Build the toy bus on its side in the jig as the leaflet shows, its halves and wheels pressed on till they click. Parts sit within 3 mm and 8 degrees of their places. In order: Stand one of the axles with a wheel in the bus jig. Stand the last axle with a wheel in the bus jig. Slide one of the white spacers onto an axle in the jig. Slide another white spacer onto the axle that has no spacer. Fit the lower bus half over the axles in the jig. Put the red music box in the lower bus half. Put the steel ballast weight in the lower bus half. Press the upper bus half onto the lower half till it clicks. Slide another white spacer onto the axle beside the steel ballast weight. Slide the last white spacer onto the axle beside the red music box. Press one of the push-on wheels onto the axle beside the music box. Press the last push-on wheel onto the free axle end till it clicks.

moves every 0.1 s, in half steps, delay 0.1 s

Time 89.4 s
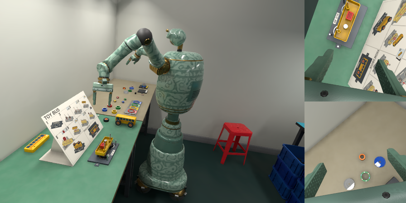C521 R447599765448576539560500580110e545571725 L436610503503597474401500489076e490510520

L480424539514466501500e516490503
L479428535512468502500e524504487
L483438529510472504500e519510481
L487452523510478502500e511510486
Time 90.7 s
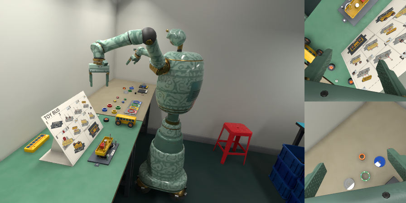C521 R448599764448576539561500580110e545572723 L429590514506599488408501460080e494510517

B490513490
B488516488
B486520485
B484523483
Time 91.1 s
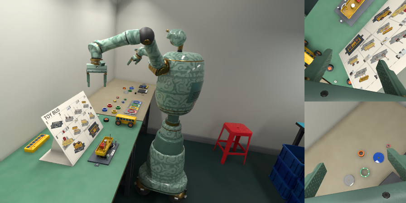C521 R452599760450576541563500578110e549572715 L425590511505599488407501463080e490510511

B482525481
B481527480
B479529478
B477531476
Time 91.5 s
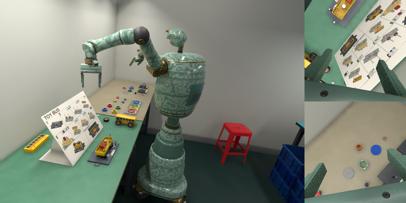C521 R460599753452576544568500574110e554572701 L418590505505599487405501469080e482510501

B476533474
B475535474
B475536473
B474537472
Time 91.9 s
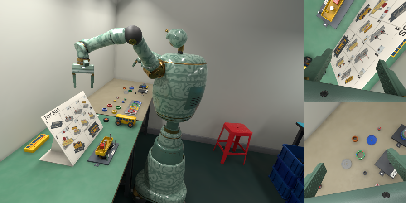C521 R470599742456576547573500568110e559572683 L408590499504599487403501476080e471510489

B474537472
B474537472
B474536473
B475536473
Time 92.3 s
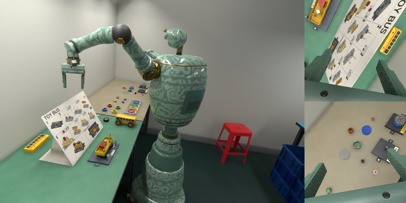C521 R480599730460576551579500561110e563572663 L397590493503599487401501485080e459510478

B475535473
B476534474
B477532476
B478531477
